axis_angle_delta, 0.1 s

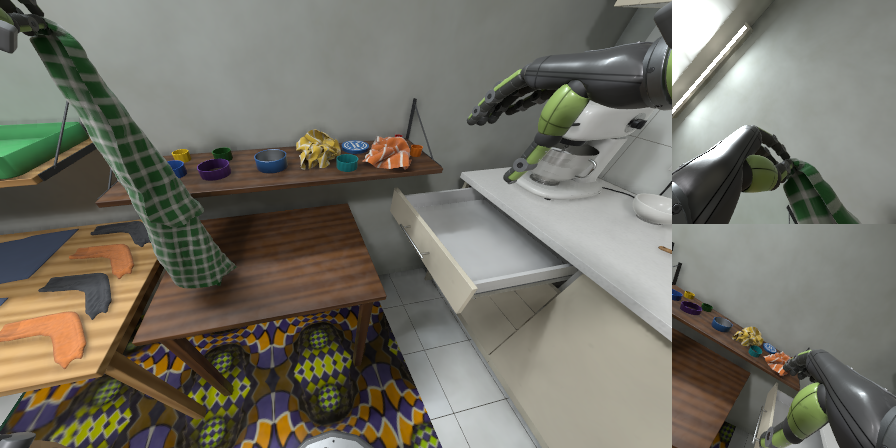R 440 -161 1333, 36 22 -91, 87 28 41, 90, tips 15 -6 124, 21 99 125, 4 99 125, -13 100 122, -28 98 106. L 481 518 1456, 83 35 -44, -43 -11 -90, 0, tips 21 -55 120, 20 -69 125, 4 -43 122, -13 -54 121, -28 -56 109. Base. Head 8 40. Camera 106 13 1446, 76 11 -64, 14 -99 0

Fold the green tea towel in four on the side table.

right position: 0.0 0.0 0.0; gripper: 9.1; thumb: 0.1 -0.1 0.0; middle: 0.0 0.0 0.0; ring: 0.0 -0.1 0.0; little: 0.0 0.1 0.0
left position: -0.2 0.5 1.0; rotation: 0.28 -0.81 0.52 2.9; thumb: -0.2 -1.8 -1.1; index: 0.0 1.6 -0.4; middle: 0.1 0.2 -0.2; ring: 0.0 0.0 0.0
base: 0.0 0.0 0.0
head: 0.2 0.0
